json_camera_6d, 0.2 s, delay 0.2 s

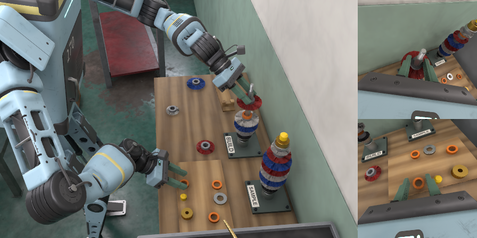R 12 194 1132, 80 43 42, -1 70 -71, 42. L 223 -71 1120, 69 71 14, -50 61 -62, 32. Base. Camera 971, -2 -71 -70
{"right": {"position": [0.012, 0.194, 1.132], "rotation": [0.603, -0.566, -0.562, -0.008, 0.701, -0.713], "gripper": 0.042}, "left": {"position": [0.223, -0.071, 1.120], "rotation": [0.529, -0.352, -0.772, -0.500, 0.607, -0.618], "gripper": 0.032}, "base": [0.000, 0.000, 0.000]}

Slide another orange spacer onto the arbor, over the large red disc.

{"right": {"position": [0.013, 0.202, 1.140], "rotation": [0.603, -0.565, -0.563, -0.008, 0.701, -0.713], "gripper": 0.042}, "left": {"position": [0.223, -0.036, 1.154], "rotation": [0.528, -0.352, -0.773, -0.500, 0.607, -0.618], "gripper": 0.000}, "base": [0.000, 0.000, 0.000]}
